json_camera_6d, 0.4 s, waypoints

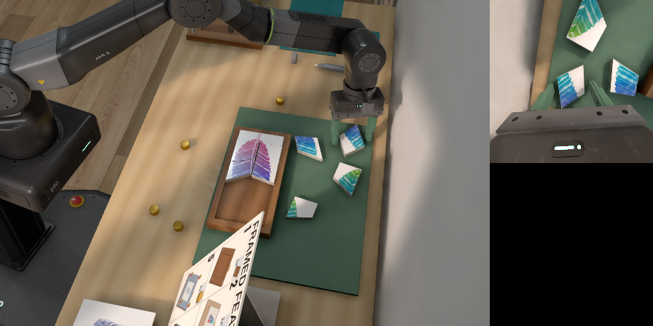R 247 -61 1360, 1 74 68, -99 10 -10, 69. Base. Camera 1039, 0 -63 -77
{"arm": {"position": [0.247, -0.061, 1.360], "rotation": [0.141, 0.669, -0.730, -0.990, 0.103, -0.097], "gripper": 0.069}, "base": [0.000, 0.000, 0.000]}

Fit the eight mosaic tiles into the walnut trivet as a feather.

{"arm": {"position": [0.247, -0.061, 1.359], "rotation": [0.141, 0.669, -0.730, -0.990, 0.105, -0.095], "gripper": 0.046}, "base": [0.000, 0.000, 0.000]}
